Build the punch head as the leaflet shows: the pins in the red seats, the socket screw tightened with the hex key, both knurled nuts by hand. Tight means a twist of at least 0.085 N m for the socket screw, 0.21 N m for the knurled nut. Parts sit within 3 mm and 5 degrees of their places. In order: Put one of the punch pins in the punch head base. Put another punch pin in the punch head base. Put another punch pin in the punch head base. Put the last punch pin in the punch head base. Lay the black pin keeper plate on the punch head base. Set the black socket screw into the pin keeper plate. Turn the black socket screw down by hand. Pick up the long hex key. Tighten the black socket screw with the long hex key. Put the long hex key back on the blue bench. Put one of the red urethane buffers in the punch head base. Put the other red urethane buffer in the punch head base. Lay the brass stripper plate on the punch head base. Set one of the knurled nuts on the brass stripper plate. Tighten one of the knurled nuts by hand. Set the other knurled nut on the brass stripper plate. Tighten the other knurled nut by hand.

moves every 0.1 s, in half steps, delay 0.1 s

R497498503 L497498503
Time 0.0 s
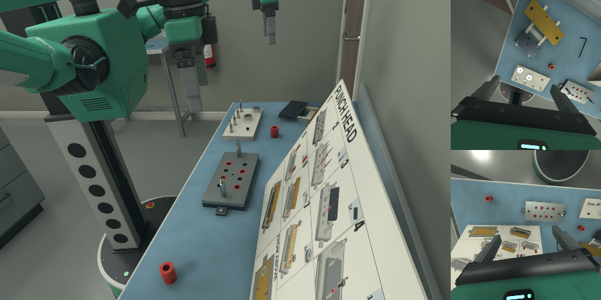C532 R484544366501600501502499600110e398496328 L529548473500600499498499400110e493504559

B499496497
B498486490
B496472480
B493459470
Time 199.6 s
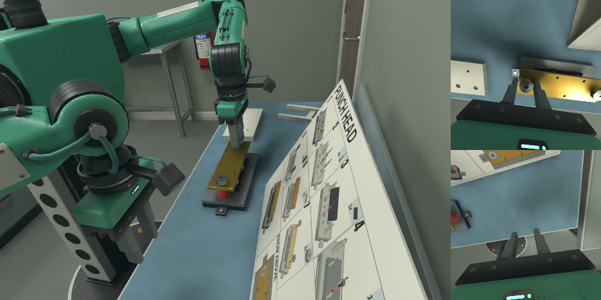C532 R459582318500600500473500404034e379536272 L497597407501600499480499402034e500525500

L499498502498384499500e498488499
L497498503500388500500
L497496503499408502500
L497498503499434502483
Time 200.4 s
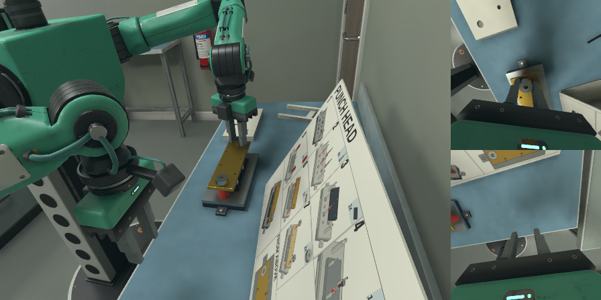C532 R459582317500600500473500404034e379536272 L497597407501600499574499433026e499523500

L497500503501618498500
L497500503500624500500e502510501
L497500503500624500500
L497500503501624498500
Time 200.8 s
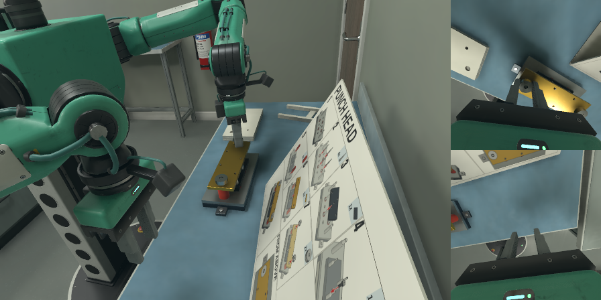C532 R459582318500600500473500404034e379536272 L497597407501600498508498400026e499524500

L497500503501624498500e501510498
L497500503501622498500
L497500503501622498500
L497500503501622498500e501504498
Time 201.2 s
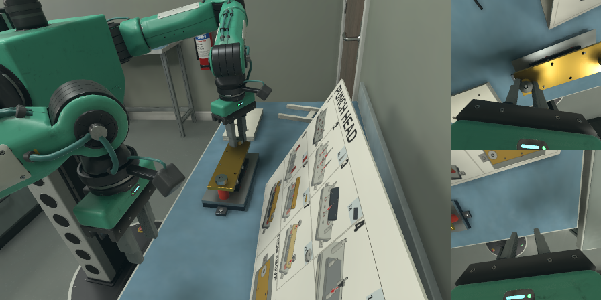C532 R459583318500600500473500404034e379536272 L497597407501600498420499439026e500526500

L497500503501624498500
L497500503501624498500
L497500503500622497500e501508496
L497500503500622497500
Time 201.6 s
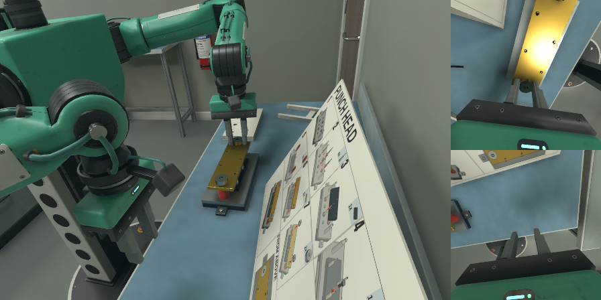C532 R459582318500600500473500404034e379536272 L497597407500600499401500513026e500528500

L497500503500622497500
L497500503500624497500e500504503
L497500503500624497500
L497500503500622497500
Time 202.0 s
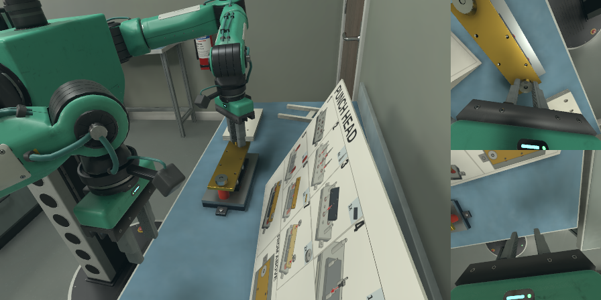C532 R459583318500600500473500404034e379536272 L497597407500600499458501591026e500529500

L497500503500622500500e501508498
L497500503500622500500
L499500504501622498500e500502503
L499500504501624498500
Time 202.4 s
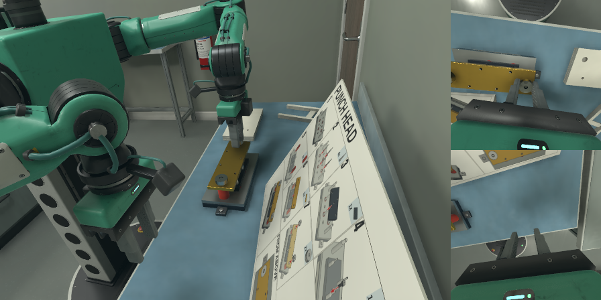C532 R459582318500600500473500404034e379535272 L497597407501600499533501594026e500530501

L499500504501624498500e500502500
L499500504501614498500
L497500503501572498500
L497500503501528498500
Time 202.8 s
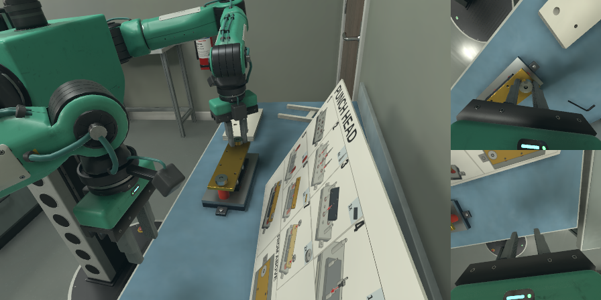C532 R459582317500600500473500404034e379536272 L497597407500600499596500529026e500531501

hold
hold
L497500503500496500510
L497500503500486500508
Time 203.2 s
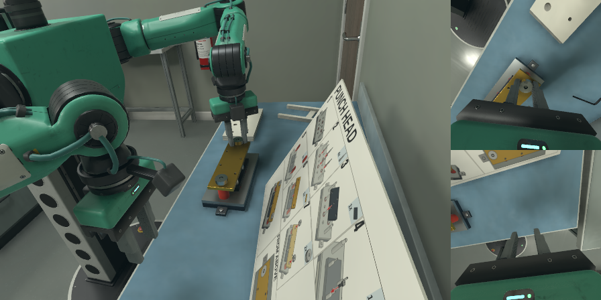C532 R459582318500600500473500404034e379536272 L497597407500600499597500523027e500531501

L500498503500448497500
L499496502500408497500e500490497
L499498502500386500500
L499498502499382502500
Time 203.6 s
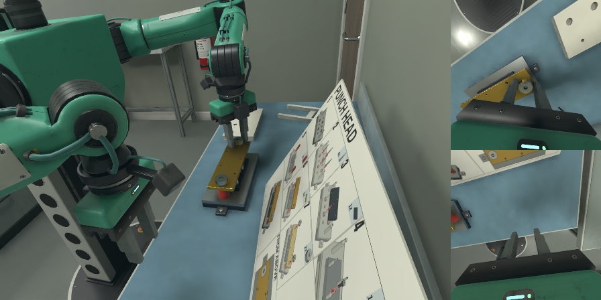C532 R459582318500600500473500404034e379536272 L497597407501600499577500564034e500530501

L499498502499384502500e500496497
L499498502500384500500
L499498502500384500500
L497498503500384500500e500496497
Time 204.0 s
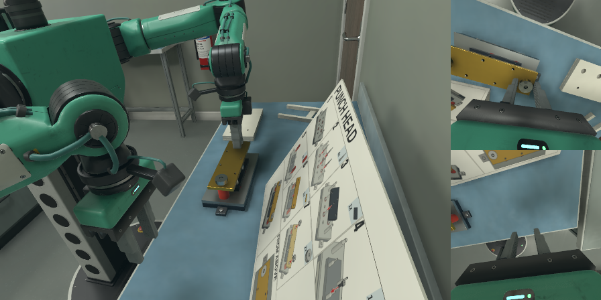C532 R459582318500600500473500404034e379536272 L497597407501600499513501599034e500529500

L499498504500382500500
L499498502500382500500
L499498502499384502500e500496497
L499498502497384500500
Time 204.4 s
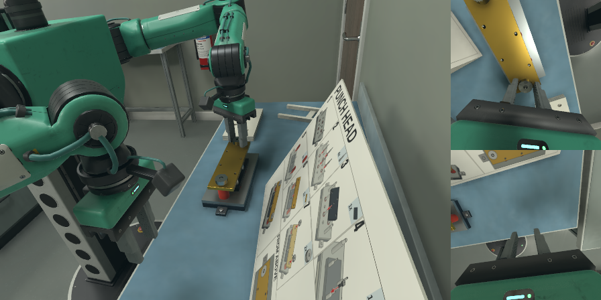C532 R459582318500600500473500404034e379536272 L497597407501600499427501568034e500529500

L500498503498384499500
L499498502500384500500e501498496
L499498502499384502500
L499498502499384502500e500492497
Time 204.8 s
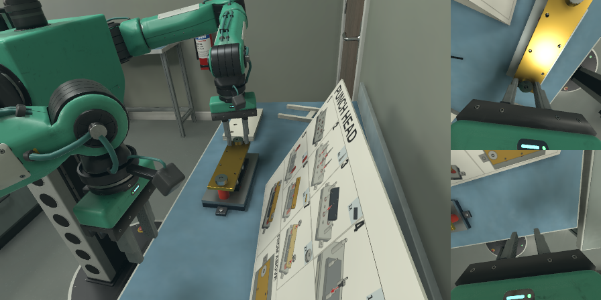C532 R459582318500600500473500404034e379536272 L497597407501600499400501490034e500528500

L499500504499382502500
L500496503500382500500
L499498504500384500500e500496497
L499498502500384500500
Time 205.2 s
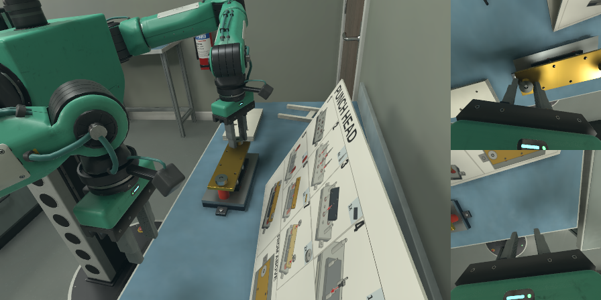C532 R459582318500600500473500404034e379536272 L497597407501600499442500419034e500526500

L497498503499384502500e498490499
L499498502497384500500
L500498503498382499500
L497498503500386500500
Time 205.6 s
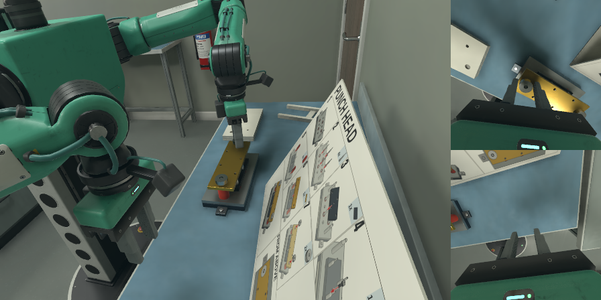C532 R459582318500600500473500404034e379536272 L497597407501600499522498402034e499524500

L497498503499408502500e500494497
L497498503499434502483
L499498504500462500500
L497500503500490500500
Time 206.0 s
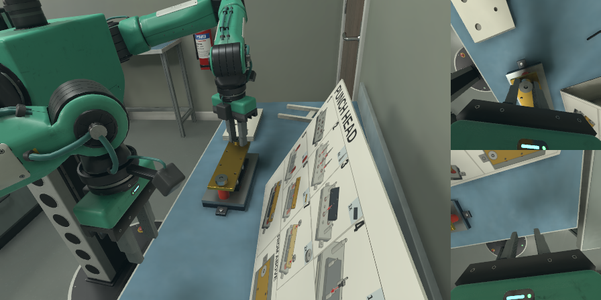C532 R459582318500600500473500404034e379536272 L497597407501600499574499432027e499523500

L497500503500544500500
L497500503500594500500e501508498
L497500503501618498500
L497500503501622498500
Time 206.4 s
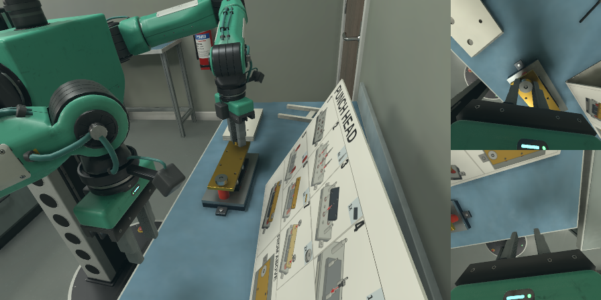C532 R459582318500600500473500404034e379536272 L497597407501600499541499409027e499524500

L497500503500624500500e501510498
L497500503500624500500
L497500503500624500500
L497500503501624498500e501508498
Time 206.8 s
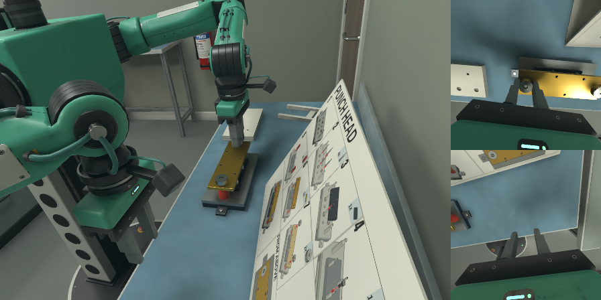C532 R459583317500600500473500404034e379536272 L497597407501600498455499411027e500525500

L497500503501624498500
L497500503501624498500e501508496
L497500503501622498500
L499500504501622498500e501506496
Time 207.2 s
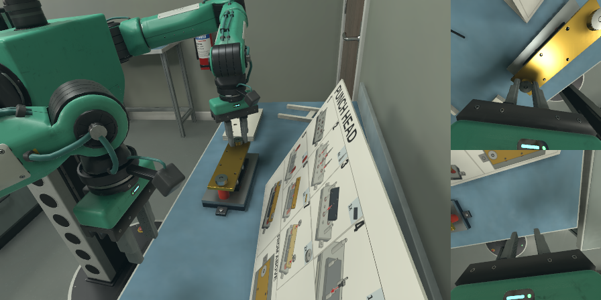C532 R459583318500600500473500404034e379536272 L497597407500600498402500480027e500527500

L499500504501624498500
L499500504501624498500e500500497
L499500504500622497500
L499500504500622497500
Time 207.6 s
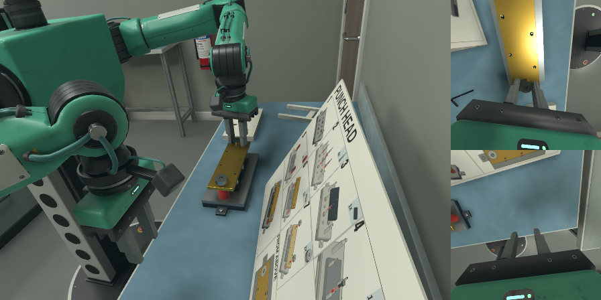C532 R459583318500600500473500404034e379536272 L497597407500600499423501563027e500528500

L499500504500622497500e501506498
L499500504500622497500
L499500504500624497500e500500500
L499500504500624497500
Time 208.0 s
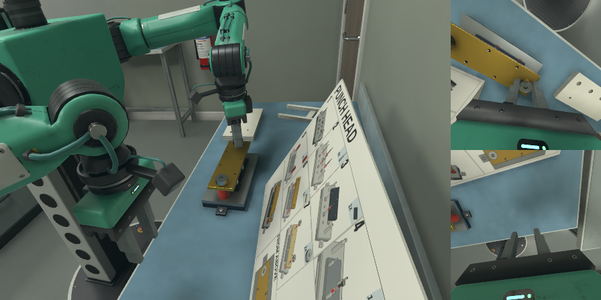C532 R459582318500600500473500404034e379535272 L497597407500600499500501600027e500529500

L499500504498622499500
L499500504500622500500e501506496
L500500503500624500500
L500500503501616498500
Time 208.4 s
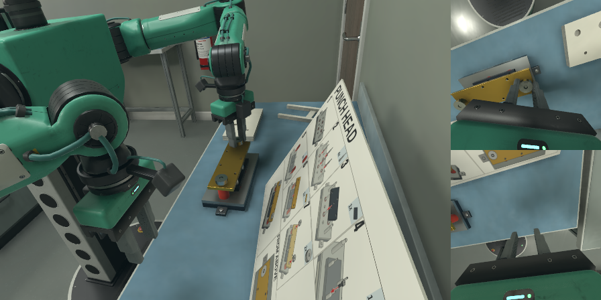C532 R459582318500600500473500404034e379536272 L497597407501600499578500563027e500530501

L500500503501572498500
L499500502500528500500
hold
hold
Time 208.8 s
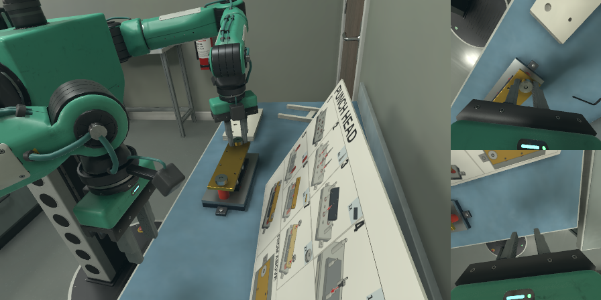C532 R459582318500600500473500404034e379535272 L497597407501600499597500523027e500531501

L497500503500496500510
L497500503500486500507e500496497
L499498502500448500500
L499496502498408499500e500496497
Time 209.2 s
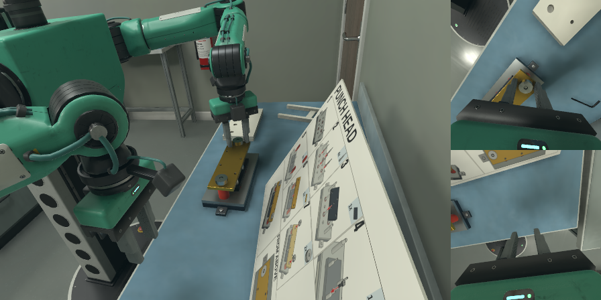C532 R459583318500600500473500404034e379535272 L497597407501600499595500531034e500531501

L499496502498388499500
L497498503500384500500e500492497
L499498502499382502500
L499498502500382500500
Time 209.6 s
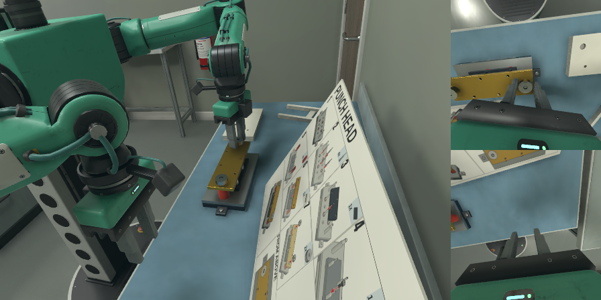C532 R459582318500600500473500404034e379536272 L497597407501600499553500585034e500530501

L499498502500384500500e500498500
L499498502500384500500
L499498502499384502500e500494497
L499498502499382502500
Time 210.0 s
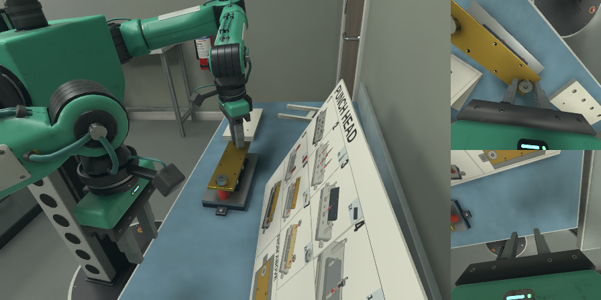C532 R459582318500600500473500404034e379536272 L497597407501600499461501592034e500529500

L500498503500382500500
L497500503500384500500e500496497
L499498502500384500500
L499498502500384500500
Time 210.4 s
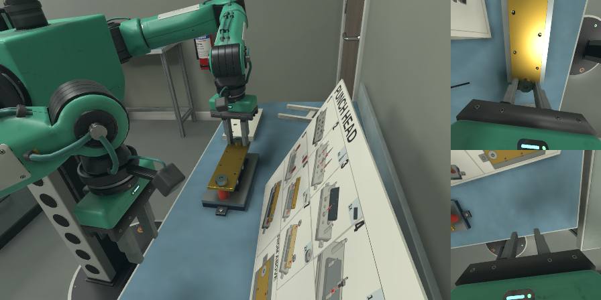C532 R459583318500600500473500404034e379536272 L497597407501600499405501532034e500528500

L500498503497384500500e500498500
L500498503497384500500
L499496504500382500500e500492497
L497498503500382500500
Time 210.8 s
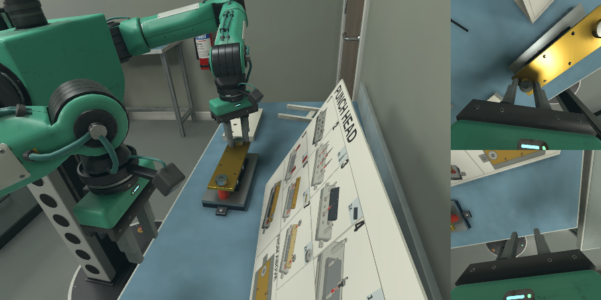C532 R459582318500600500473500404034e379536272 L497597407501600498409500460034e500527500

L499498502499384502500e500496497
L497500503499384502500
L499498504499384502500e498490499
L500498503498384499500
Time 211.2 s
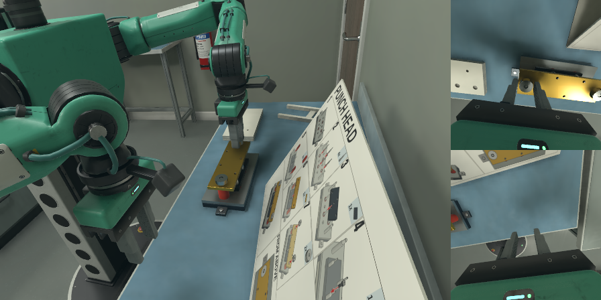C532 R459582318500600500473500404034e379536272 L497597407501600499480499402034e500526500

L499498502498384499500
L497498503499386502500
L497498503499408502500e500494497
L497498503500434500483
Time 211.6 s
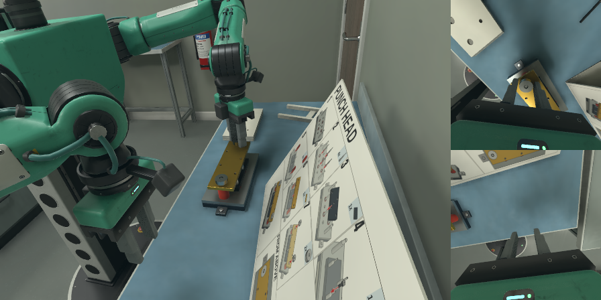C532 R459582318500600500473500404034e379536272 L497597407501600499558498419034e499524500

L497498503500462500500
L499500502500490500500
L497500503500542500500
L497500503500590500500e501510498
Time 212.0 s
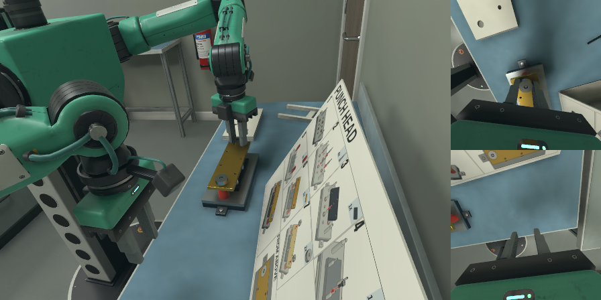C532 R459583317500600500473500404034e379535272 L497597407501600499575498434027e499523500

L497500503500612500500
L497500503500618500500e501510498
L497500503501620498500
L497500503501620498500e501508496
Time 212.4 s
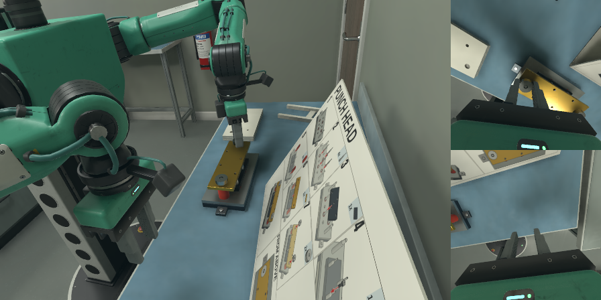C532 R459582317500600500473500404034e379536272 L497597407501600498502498400027e500525500

L497500503501618498500
L497500503501618498500e501508496
L497500503501618498500
L497500503501620498500e501506496
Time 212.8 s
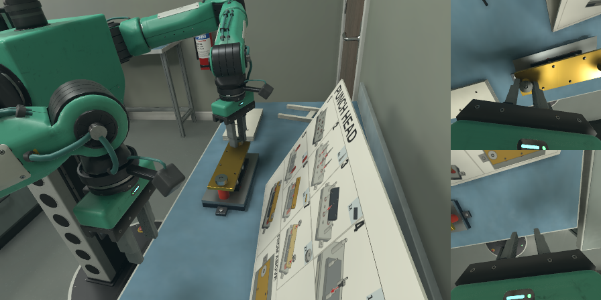C532 R459582318500600500473500404034e379536272 L497597407501600498426499433027e500526500

L497500503501620498500
L497500503503618497500
L498500506503618497500e501506496
L499500504501618498500
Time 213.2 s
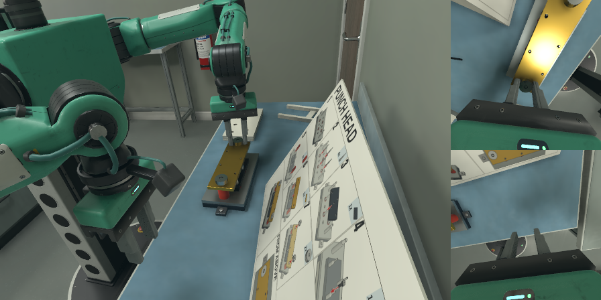C532 R459582318500600500473500404034e379536272 L497597407500600499401500512027e500528500

L499500504500620497500e500502500
L499500504500618497500
L499500504500618497500
L499500504501614498500e501508498
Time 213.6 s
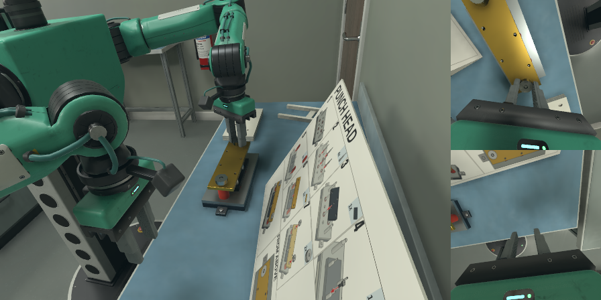C532 R459582318500600500473500404034e379536272 L497597407500600499444501583027e500529500

L499500504501598498500
L499500504498580499500e500500497
L499500504500572500500
L499500504500564500500
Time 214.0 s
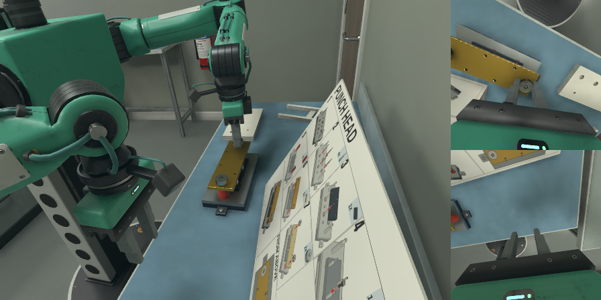C532 R459583318500600500473500404034e379535272 L497597407501600499502501600027e500529501

L499500504500540500500
L500500503500516500500
hold
hold
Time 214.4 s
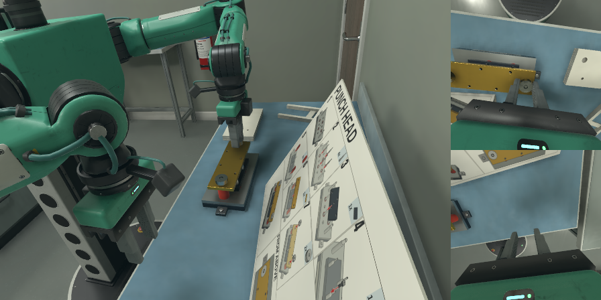C532 R459582318500600500473500404034e379536272 L497597407501600499533501594027e500530501

L500500503500516500500
L499500504500532500500
L500500503501540498500
L500500503501540498500e500496500
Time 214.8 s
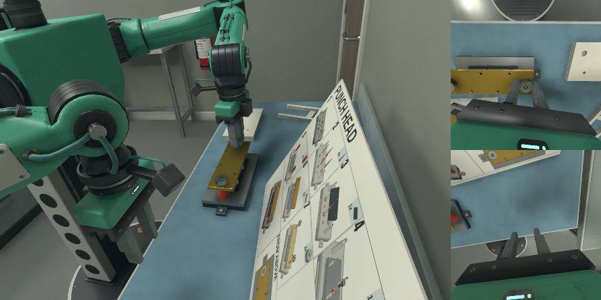C532 R459582317500600500473500404034e379536272 L497597407500600499546501589027e500530501

L500500503500526500500
hold
hold
hold
L499500502498502499510
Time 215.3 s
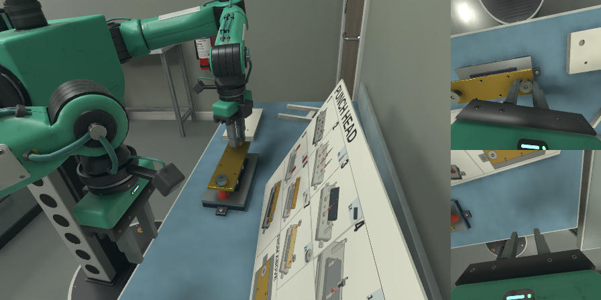C532 R459582318500600500473500404034e379536272 L497597407500600499558501581027e500530501

L499500502498502499507
hold
hold
L497496503
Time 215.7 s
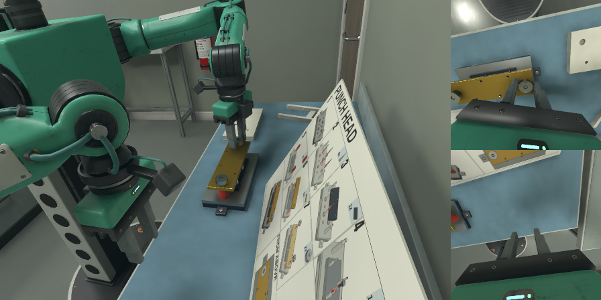C532 R459582318500600500473500404034e379536272 L497597407501600498559501581034e500530501

hold
hold
hold
L499480502
L497458503500500500540
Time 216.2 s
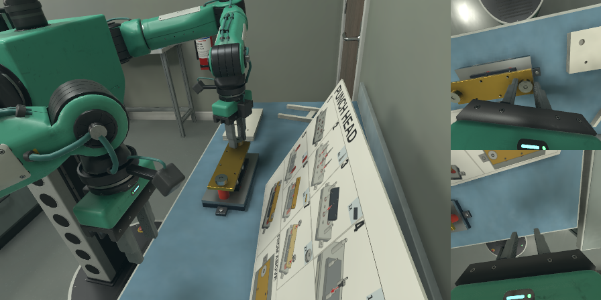C532 R459582318500600500473500404034e379536272 L497597407501600498559501581034e500530501

L490432515500500500540
L482414530500500500540
L475406545500500500521e486448541
L468412556
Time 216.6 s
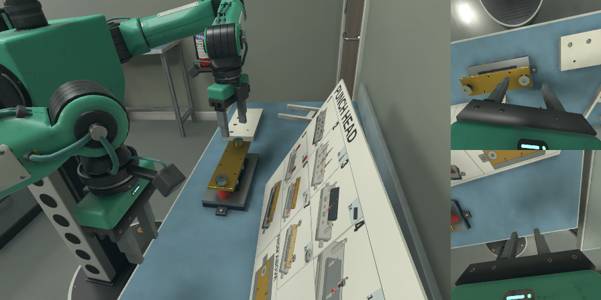C532 R459583317500600500473500404034e379536272 L495584410501600498559501581078e499524504

L461422564
L460432568
L466452558
L474472543
